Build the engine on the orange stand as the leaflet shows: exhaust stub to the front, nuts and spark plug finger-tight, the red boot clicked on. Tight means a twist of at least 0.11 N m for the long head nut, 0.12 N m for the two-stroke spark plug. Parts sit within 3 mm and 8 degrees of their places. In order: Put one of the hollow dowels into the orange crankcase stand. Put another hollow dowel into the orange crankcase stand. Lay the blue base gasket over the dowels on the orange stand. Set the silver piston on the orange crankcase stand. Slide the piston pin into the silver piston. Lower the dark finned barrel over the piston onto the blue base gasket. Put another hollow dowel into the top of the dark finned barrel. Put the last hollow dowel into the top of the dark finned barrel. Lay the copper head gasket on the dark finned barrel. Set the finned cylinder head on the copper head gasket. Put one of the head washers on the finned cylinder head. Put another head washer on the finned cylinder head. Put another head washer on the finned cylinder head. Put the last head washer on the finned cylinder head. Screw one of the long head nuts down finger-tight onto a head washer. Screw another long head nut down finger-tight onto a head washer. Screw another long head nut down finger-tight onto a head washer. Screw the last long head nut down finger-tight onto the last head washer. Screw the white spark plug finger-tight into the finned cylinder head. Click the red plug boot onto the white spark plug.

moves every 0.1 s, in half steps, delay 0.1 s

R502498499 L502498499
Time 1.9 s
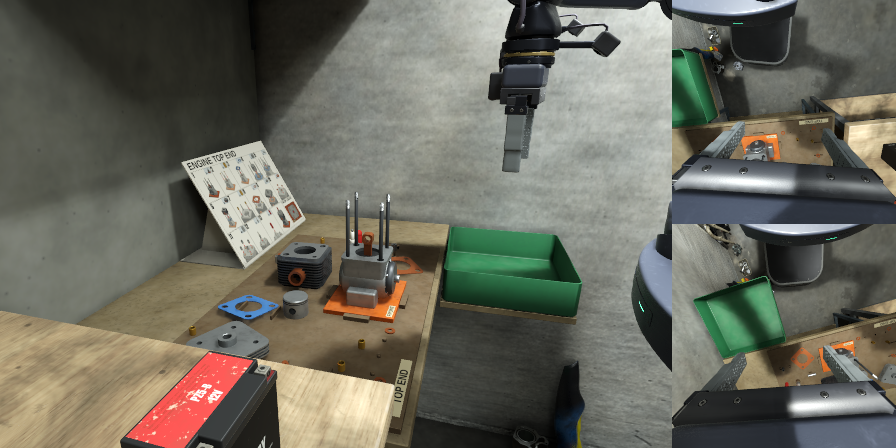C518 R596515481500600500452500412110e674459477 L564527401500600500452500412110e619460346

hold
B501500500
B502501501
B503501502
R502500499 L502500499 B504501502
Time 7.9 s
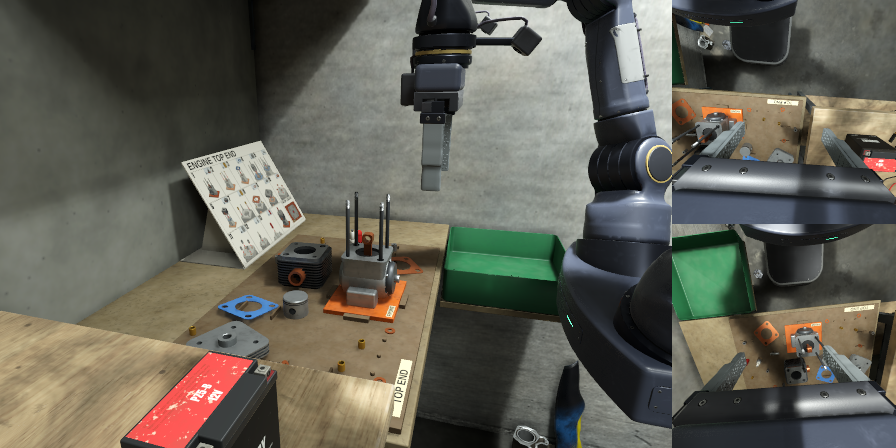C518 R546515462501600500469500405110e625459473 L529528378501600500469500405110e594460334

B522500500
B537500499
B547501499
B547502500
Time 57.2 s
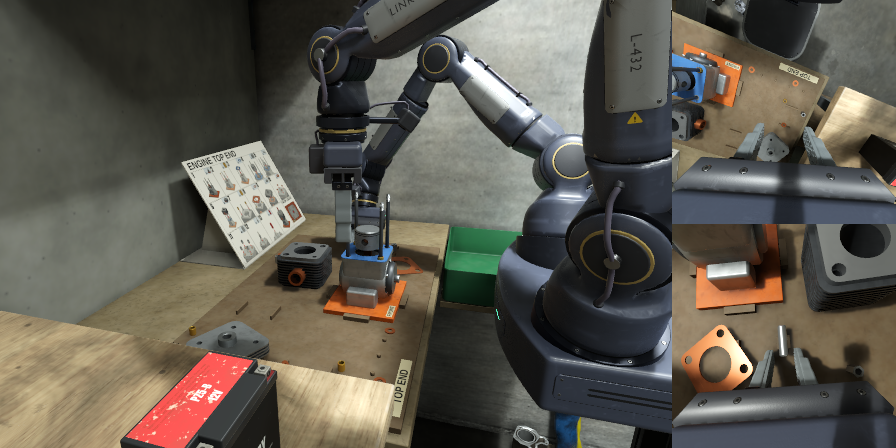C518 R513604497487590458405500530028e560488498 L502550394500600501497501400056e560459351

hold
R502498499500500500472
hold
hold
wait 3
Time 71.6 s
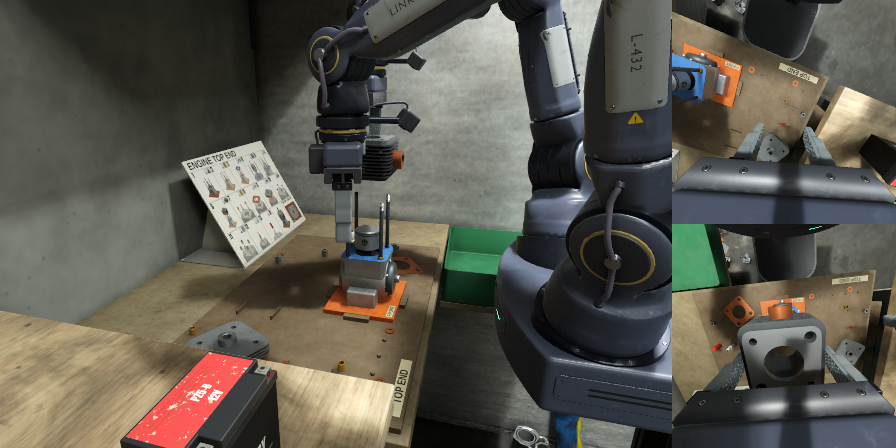C518 R515531453500600500469500405106e591459469 L502550394500600501497501400056e560459351

R504522499
hold
R504494499
R503490501
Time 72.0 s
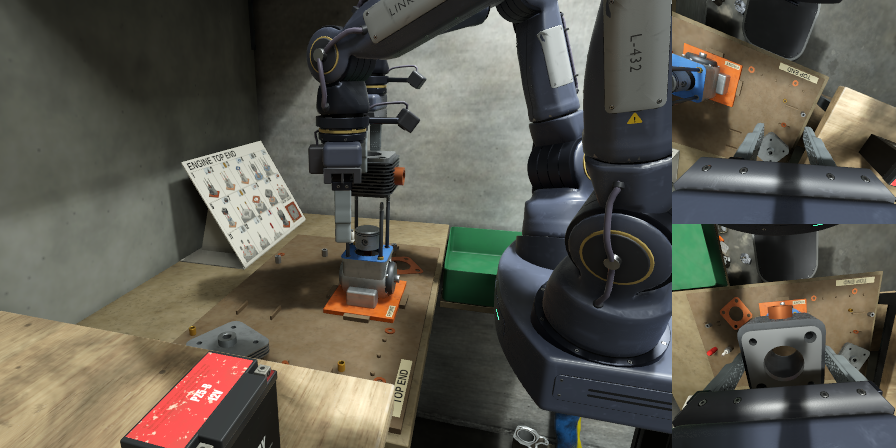C518 R515537452500600500470500405106e590459469 L502550394500600501497501400056e560459351

hold
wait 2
R504496499
R504502499
R504506499
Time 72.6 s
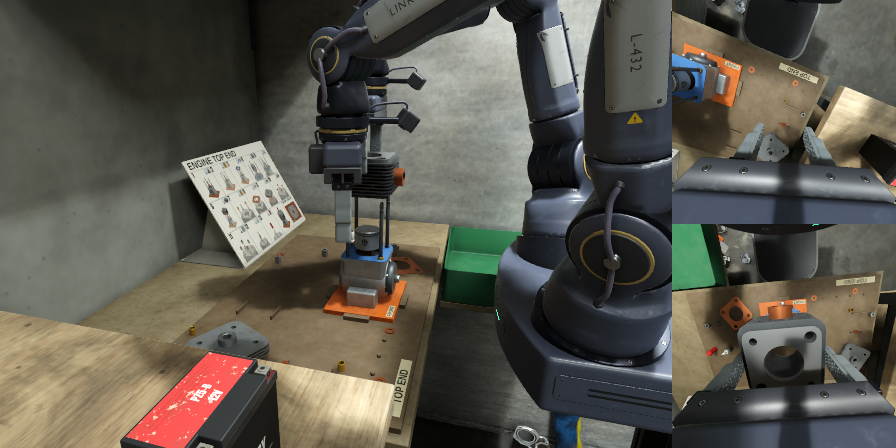C518 R515538452500600500470500405106e590459469 L502550394500600501497501400056e560459351

R502504499
R502502499
R503496501
R504492500
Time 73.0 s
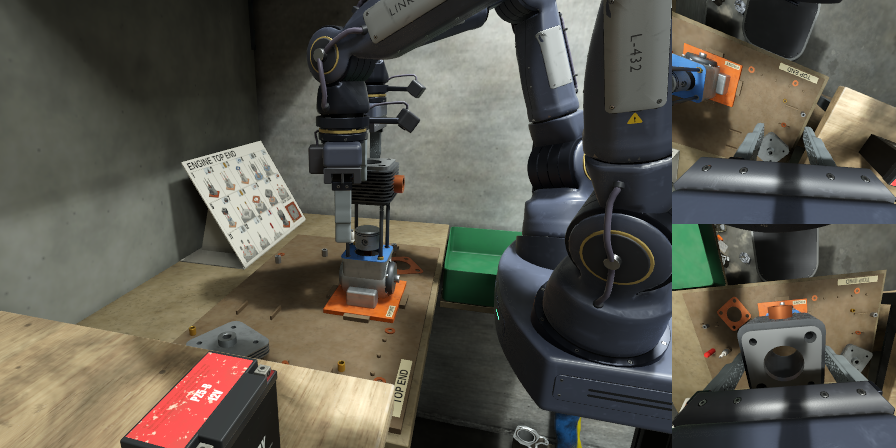C518 R515541452500600500470500405106e589460469 L502550394500600501497501400056e560459351

hold
hold
hold
R502504499
R502520499e489502489
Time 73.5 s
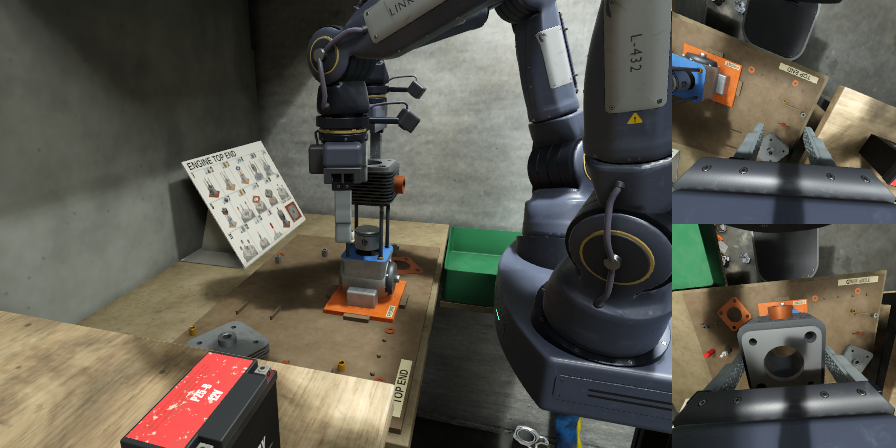C518 R515541452500600500470500405106e589460469 L502550394500600501497501400056e560459351

R503532501
R504538500
R504542500
R502544499
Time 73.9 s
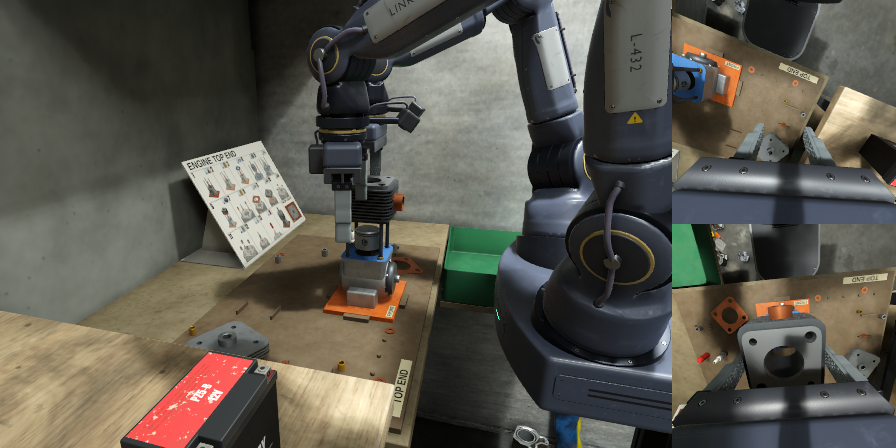C518 R516551452500600500470500405106e586460468 L502550394500600501497501400056e560459351

R502542499
R502538499
R504532500
R503526501
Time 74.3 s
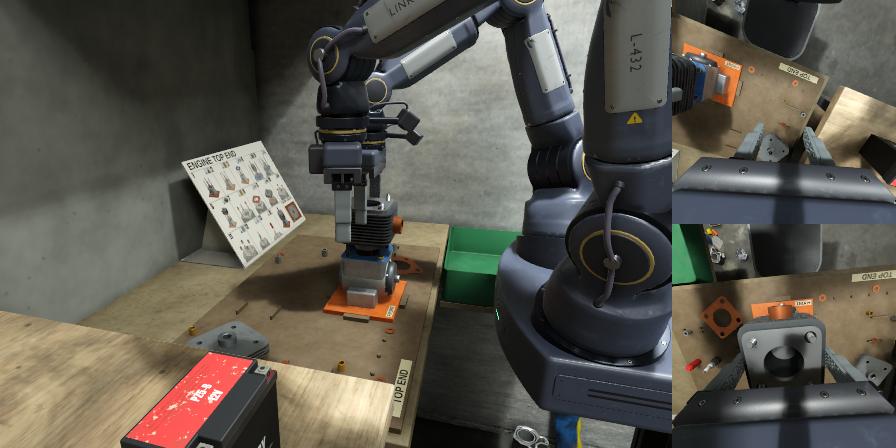C518 R515562452500600500470500405106e581462466 L502550394500600501497501400056e560459351

R503518501
R502510499
R504502499
R504498499
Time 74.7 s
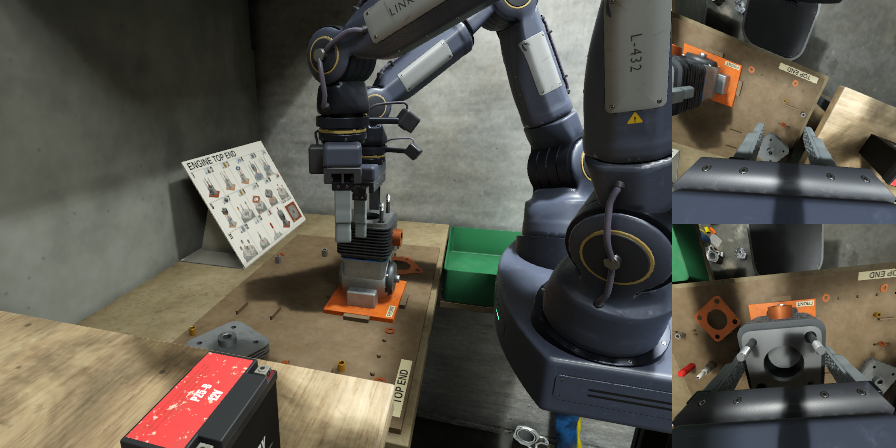C518 R515568452500600500470500405106e578463465 L502550394500600501497501400056e560459351

R503494501
hold
hold
R503502501500500500510 L503498501
hold
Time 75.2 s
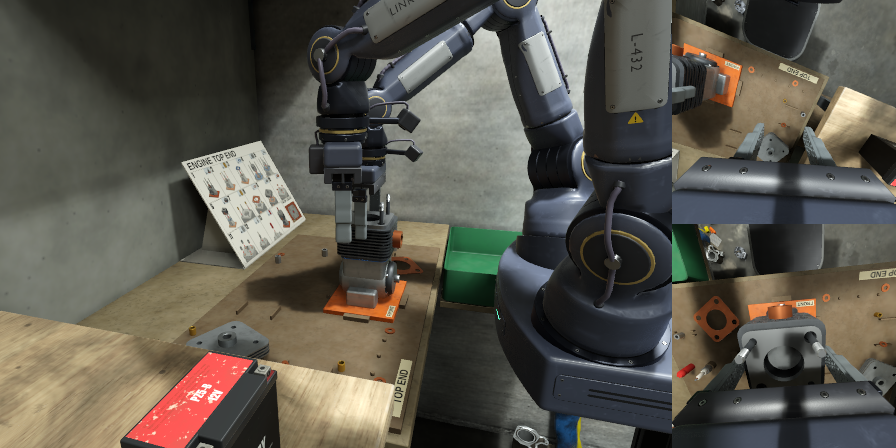C518 R515569452500600500470500405106e578464465 L502550393500600501497501400056e560459351

hold
hold
hold
hold
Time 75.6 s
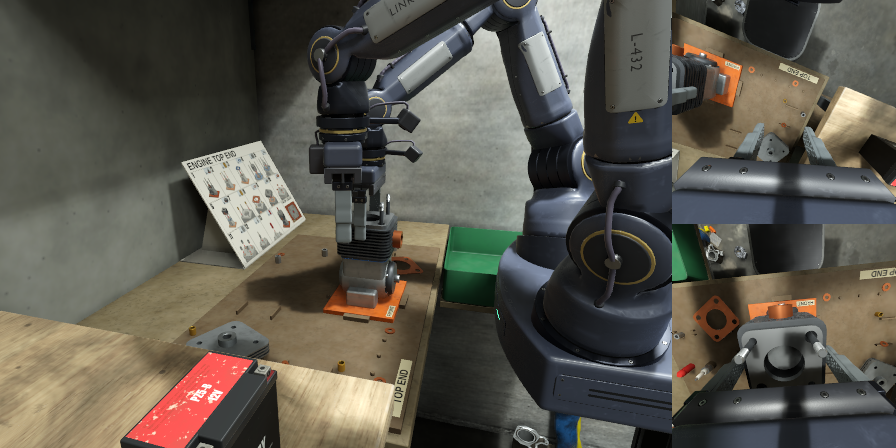C518 R515569452500600500470500405110e577464465 L502550394500600501497501400056e560459351

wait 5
R503498501
hold
hold
R503488501 L502510499
R503474501 L501526497498500501493
R503452501 L501550497
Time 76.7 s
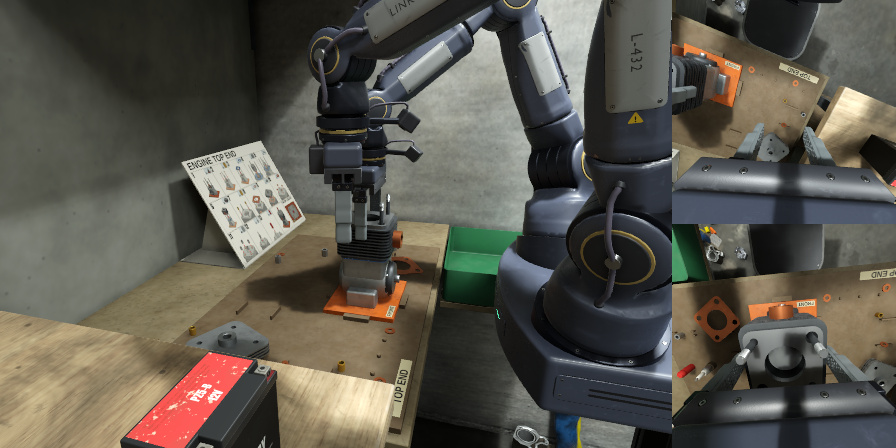C518 R516568453500600500470500405110e578464465 L502551394500600501497501400056e560459351

R504438505 L499570498500500500477
R512436525 L499586498
R522446549 L501596497500502500475
R531458572 L501600497
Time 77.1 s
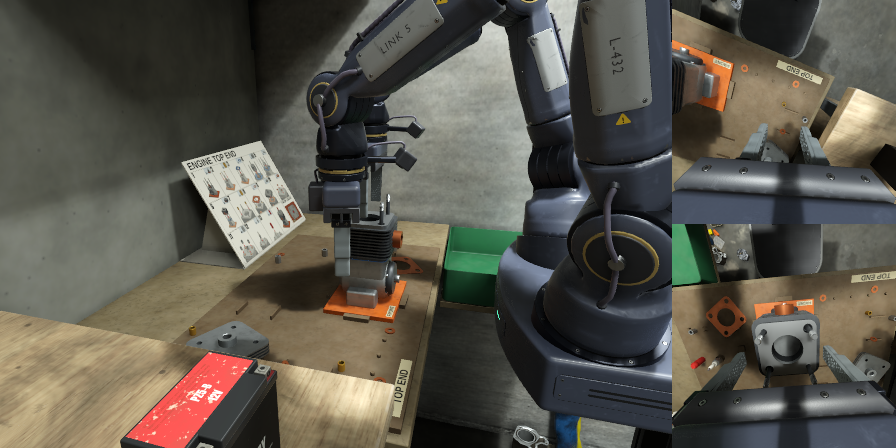C518 R517557455500600500470500405110e585461468 L501565393500600500497500400039e553461356

R539472586 L499594498
R542482593 L502580499
R541490596 L504566499
R542496593 L502544499
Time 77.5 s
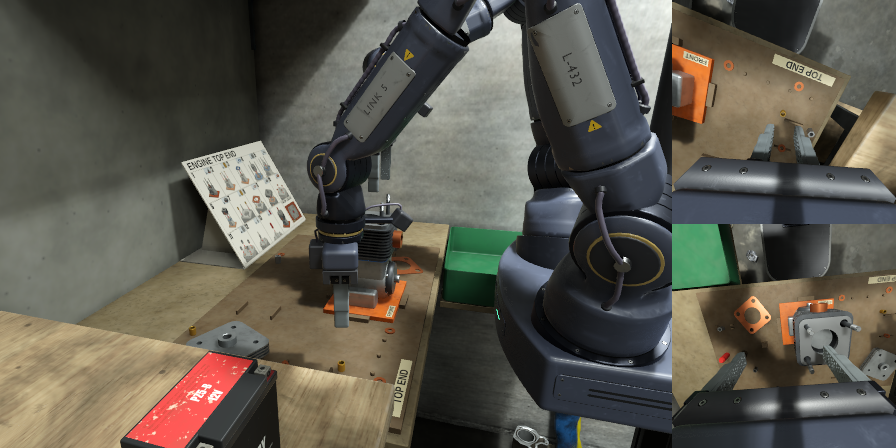C518 R524550473500600500470500405110e595459477 L501586393501600500496500400028e541466364

R542496593 L502526499
R542498593 L502510499
R540500589 L502502499
R533500577
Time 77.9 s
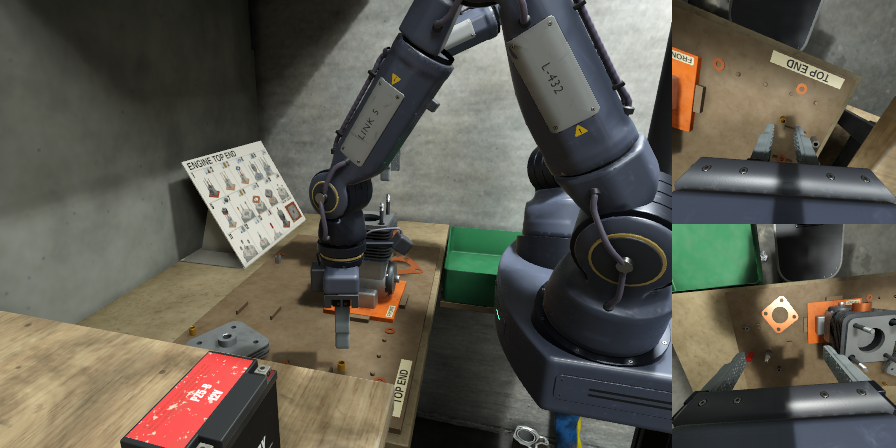C518 R532549493500600500470500405110e603459483 L501593393500600500496500400028e537469367

R527500562
R520500544
R512500525
R506498510
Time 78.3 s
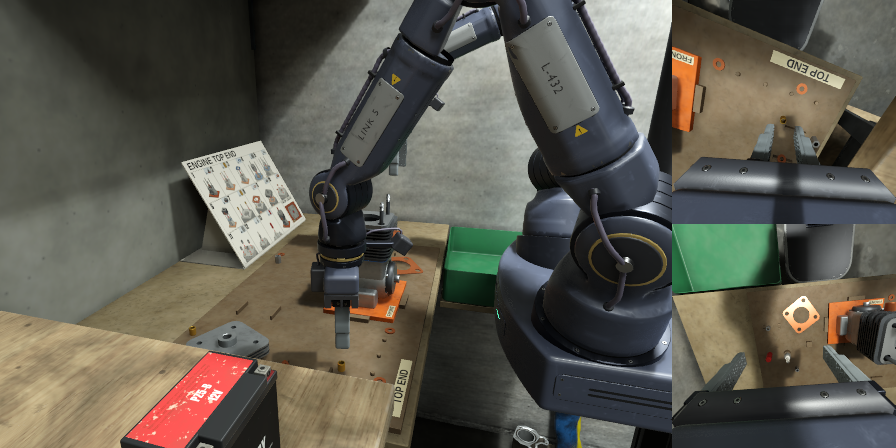C518 R538550507500600500470500405110e607459486 L501593393500600500496500400028e537469367

hold
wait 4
R501498497
hold
R501500497
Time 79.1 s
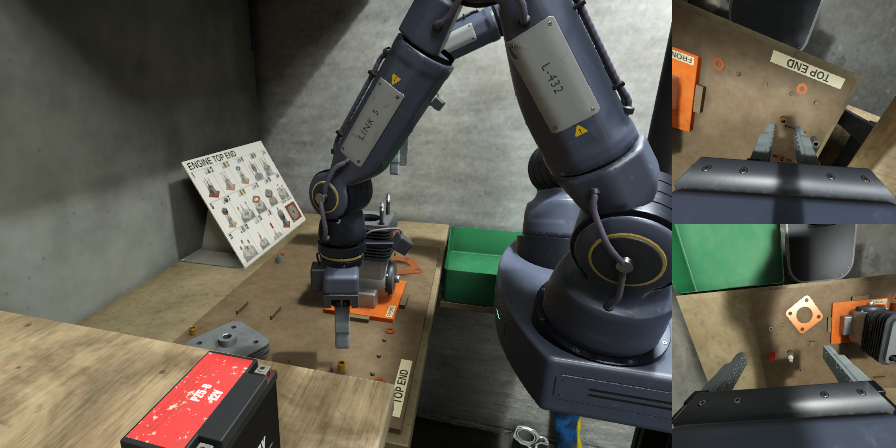C518 R538550508500600500470500405110e607460486 L501593393500600500496500400028e537469367

hold
hold
L500510500
L500520500
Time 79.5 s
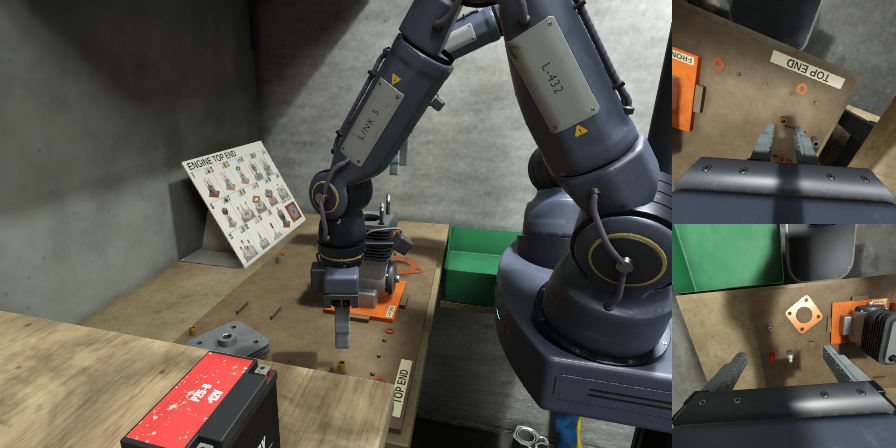C518 R538550508500600500470500405110e607460486 L501594393500600500496500400028e536470368

L500534500
L500542500
L500540500
L500532500
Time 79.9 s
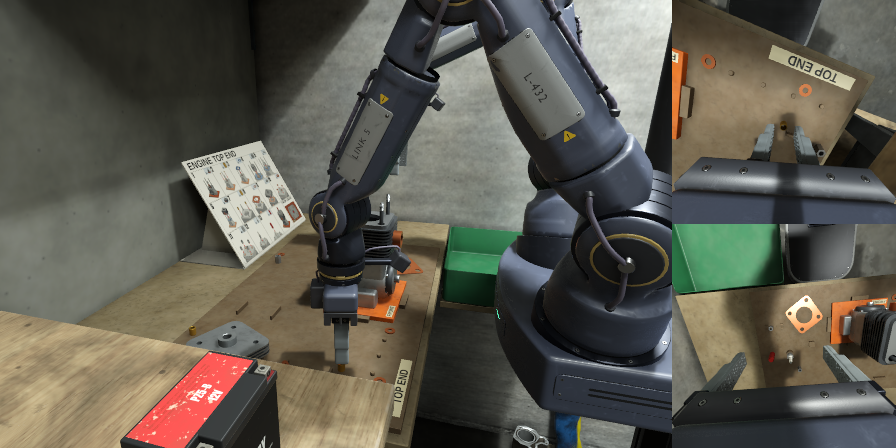C518 R538550508500600500470500405110e607460486 L501601393500600500496500400028e532473371

L502520499
L502512499
hold
hold
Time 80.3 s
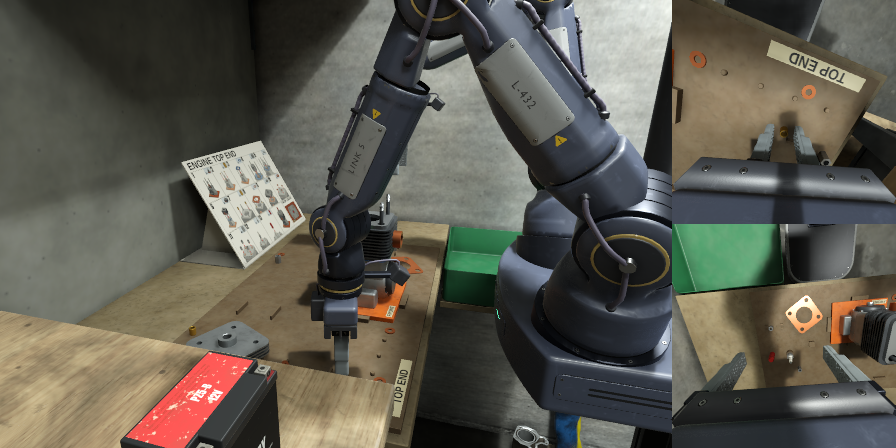C518 R538550508500600500470500405110e607459486 L501605393500600500496500400028e529476373

L502500499500502500472
hold
hold
hold
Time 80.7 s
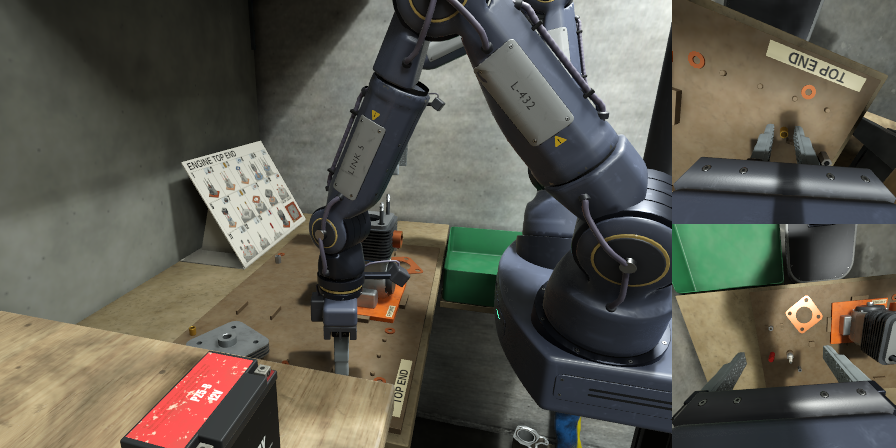C518 R538550508500600500470500405110e607460486 L501606393500600500495500400023e528476373

L501498497
hold
L502498499
hold
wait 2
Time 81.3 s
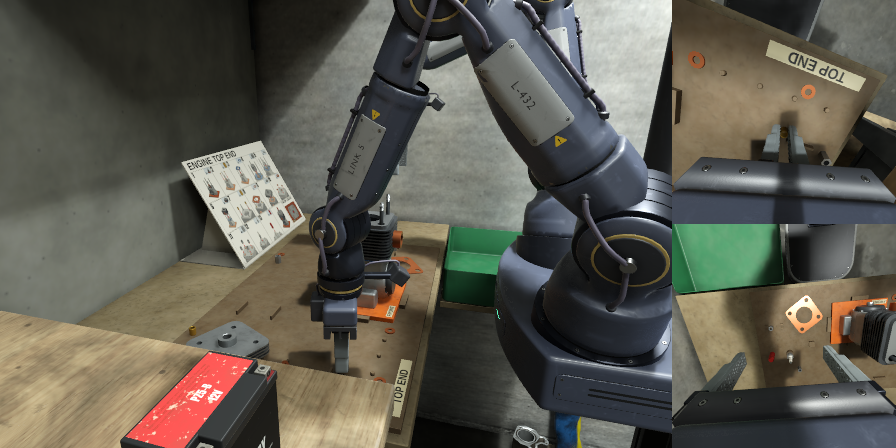C518 R538550508500600500470500405110e607460486 L501605393500600500495500400011e528476373

L502488499
L502472499
L503450503
L505430507
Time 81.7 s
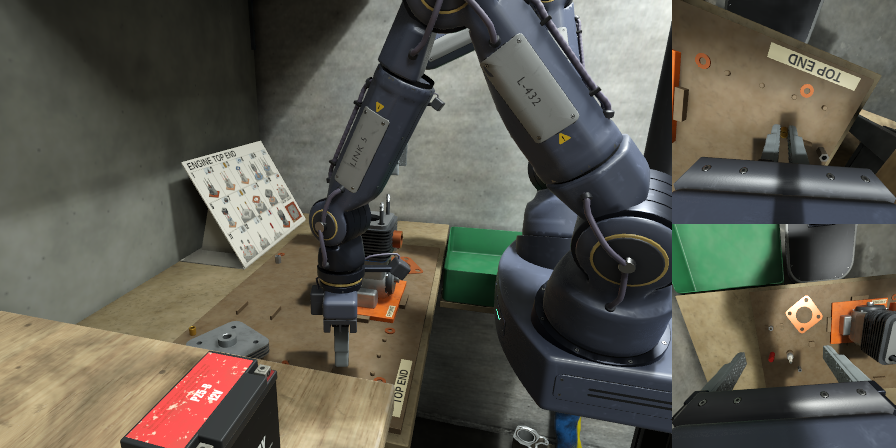C518 R538550508500600500470500405110e607460486 L501601393500600500495500400011e530474372

L509414518
L514406529
L518408538
L521412546
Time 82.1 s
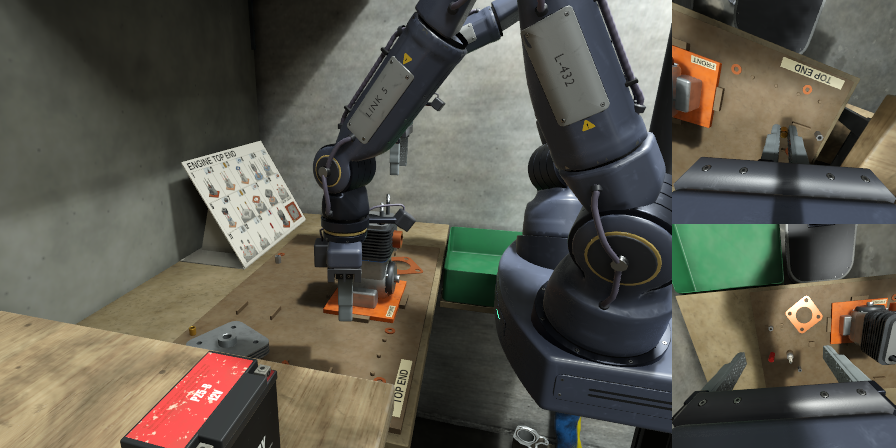C518 R538550508500600500470500405110e607460486 L503583398500600500495500400011e542466367

L524418553
L526422559
L528424564
L531428567
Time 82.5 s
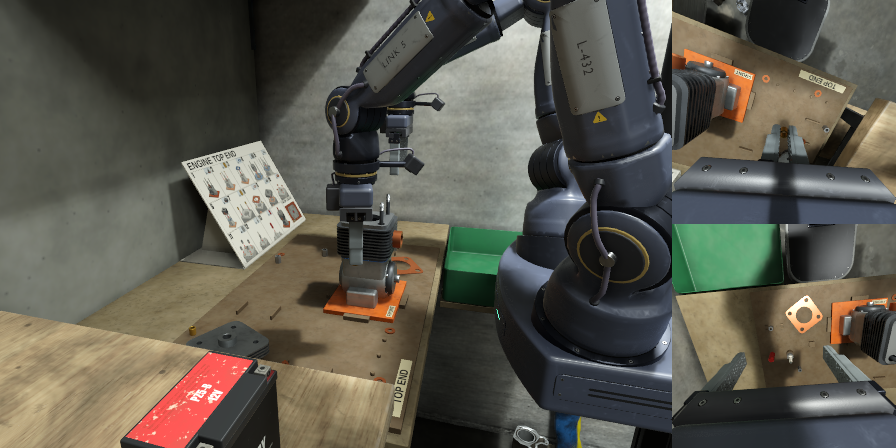C518 R538550508500600500470500405110e607460486 L508565410500600500495500400011e552461364

L532434569
L531436572
L533442575
L533448577
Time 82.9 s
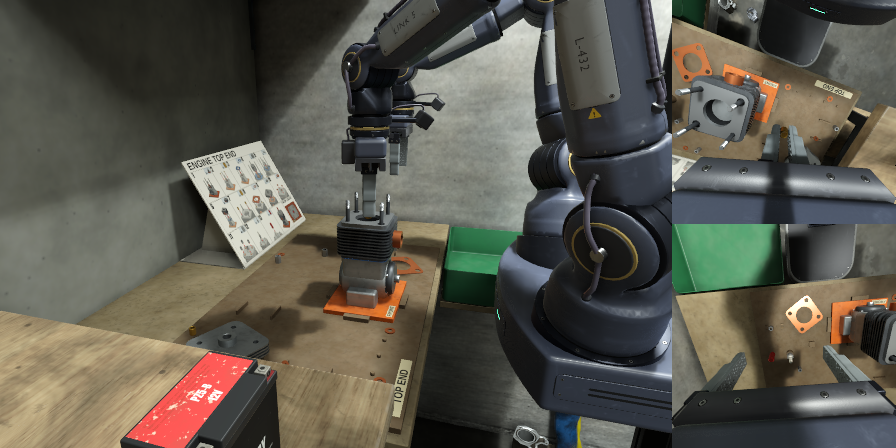C518 R538550508500600500470500405110e607460486 L514550426500600500495500400011e556460367

L531460567
L528474558
L518496540
L511514522
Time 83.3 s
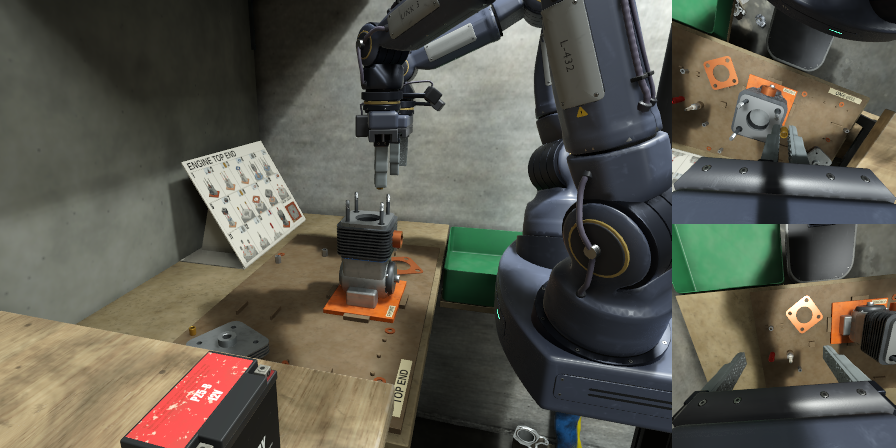C518 R538550508500600500470500405110e607460486 L520543440500600499495499400011e557460375

L506520509
L503518501
L501510497
hold
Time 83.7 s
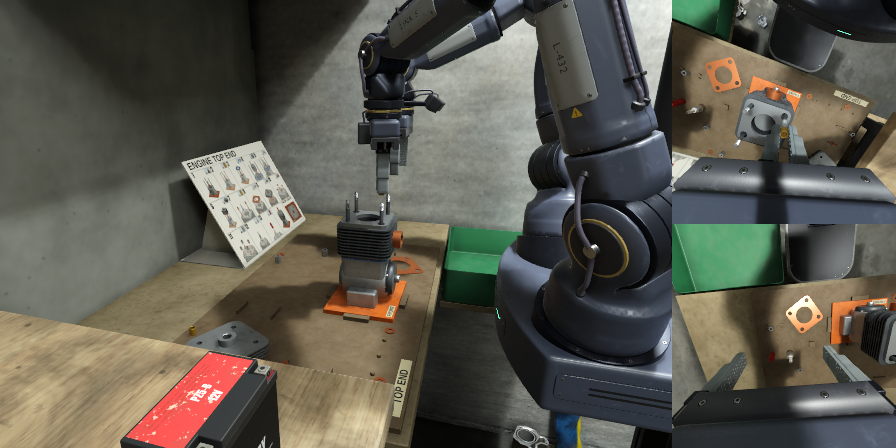C518 R538550508500600500470500405110e607460486 L521547442500600500495500400011e556461378

L501500497
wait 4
L501498497
hold
hold
L503506497
L503512497503498501500
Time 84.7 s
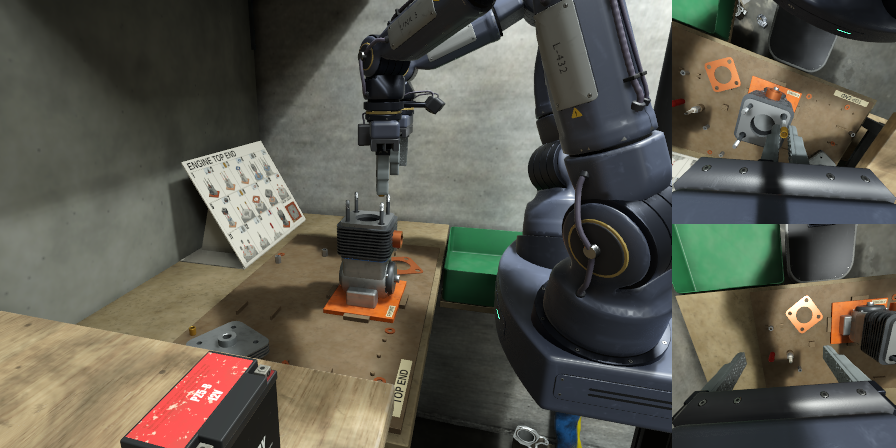C518 R538550508500600500470500405110e607460486 L521548442500600500495500400011e556461378

L503514497
L501512497500500500500
L502510499
R501498497 L502506499
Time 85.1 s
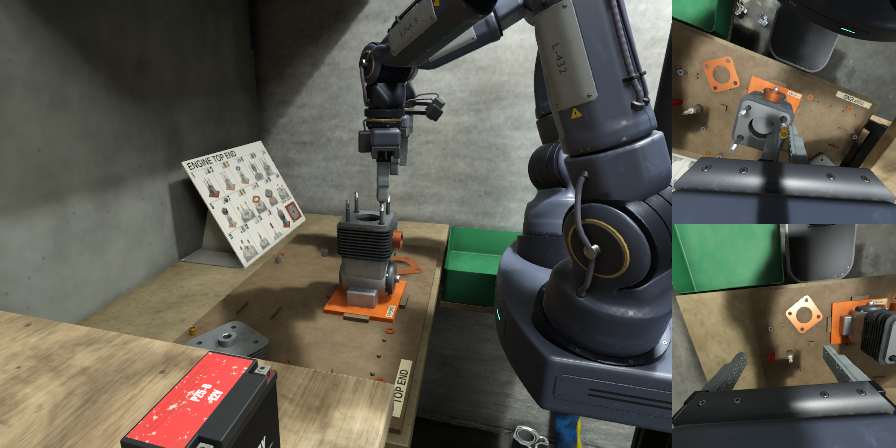C518 R538550508500600500470500405110e607460486 L521551442500600500495500400011e556461378

hold
hold
hold
L501510497
L501520497
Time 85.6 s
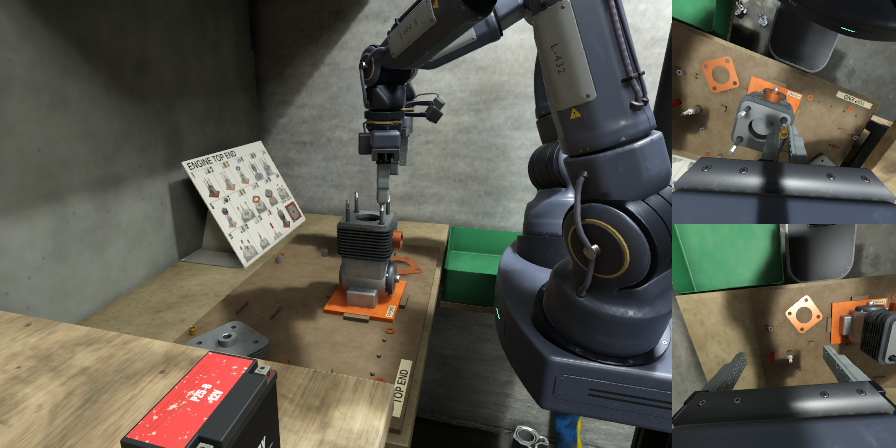C518 R538550508500600500470500405110e607460486 L521551442500600500495500400011e556461379

L501528497
L501530497
L501528497
L501526497
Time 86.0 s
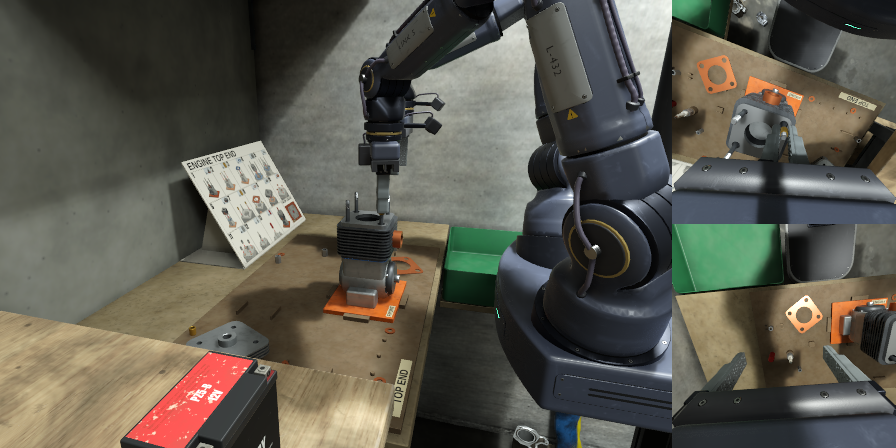C518 R538550508500600500470500405110e607460486 L521558442500600500495500400011e554462381

L501520497
L501514497
L501510497
L501506497
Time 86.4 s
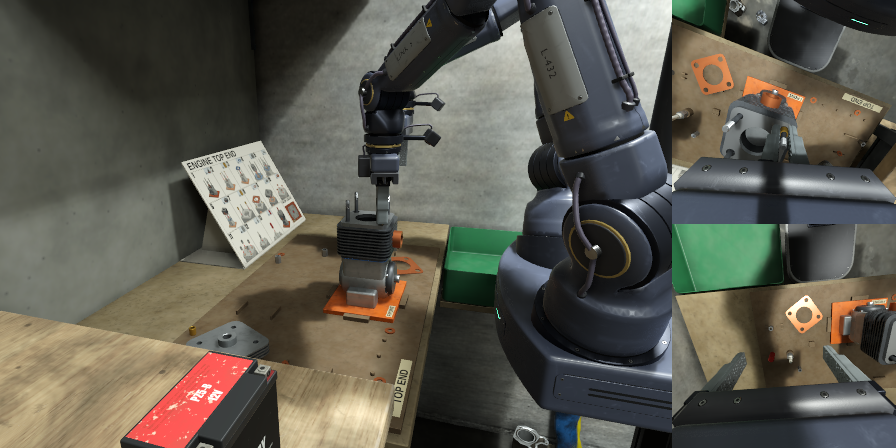C518 R538550508500600500470500405110e607460486 L521562442500600500495500400011e553463382

hold
hold
L501502497500500500510
hold
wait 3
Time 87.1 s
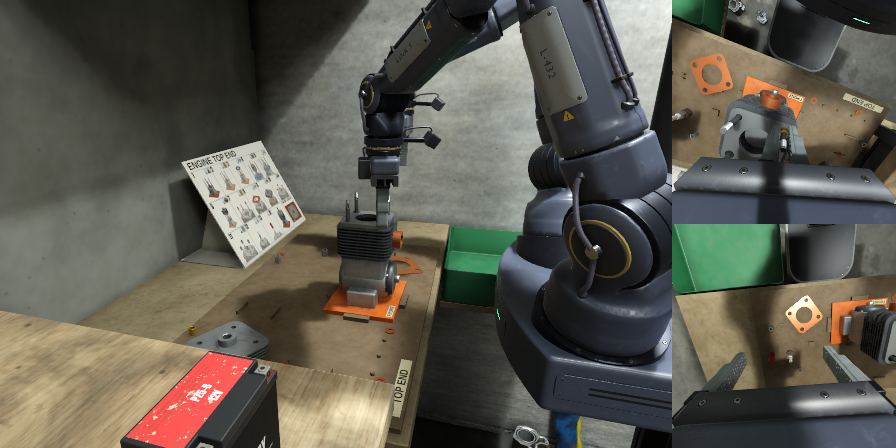C518 R538550508500600500470500405110e607459486 L521562442500600500495500400012e553463383

hold
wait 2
L501490497
L501474497
L504450499
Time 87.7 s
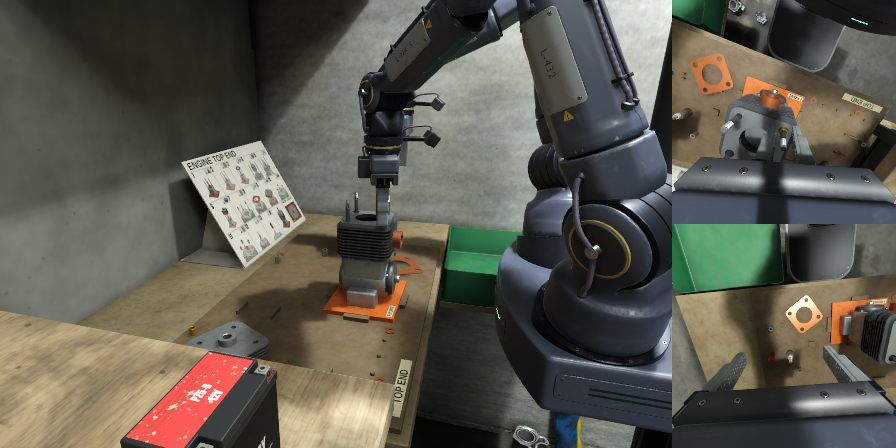C518 R538550508500600500470500405110e607460486 L521561442500600500495500400021e553463382

L504432499
L499432496
L487444494
L461462490500502500500
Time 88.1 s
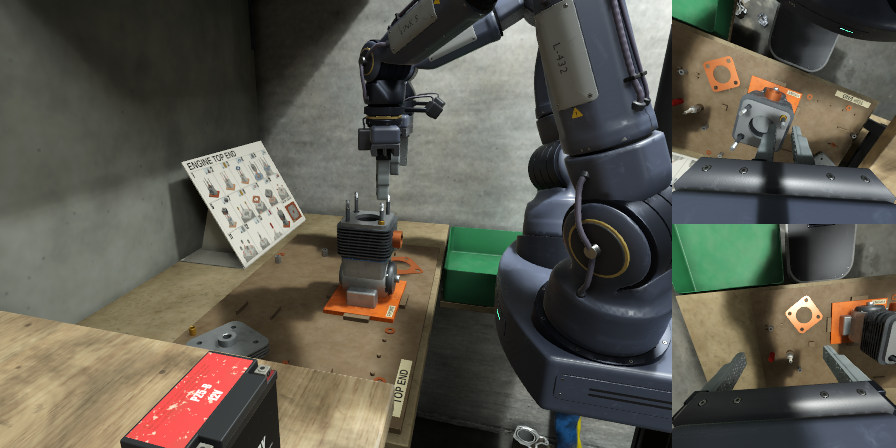C518 R538550508500600500470500405110e607460486 L520547441500600500495500400021e556461377

L435478483501502502500
L413494477501504504500
L403506474500508504503
L401516473500508504500
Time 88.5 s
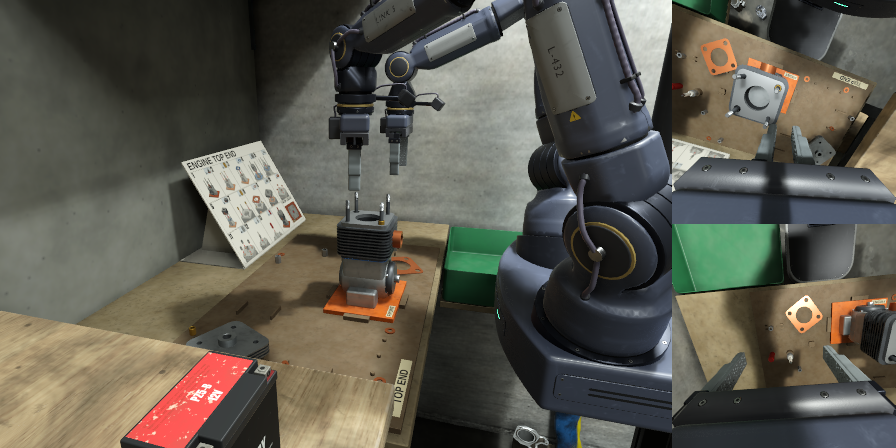C518 R538550508500600500470500405110e607460486 L505544438499600501493501400021e552462377

L401522473500508506500
L401526473500508506500
L403528474500508506500
L404532476502508506500
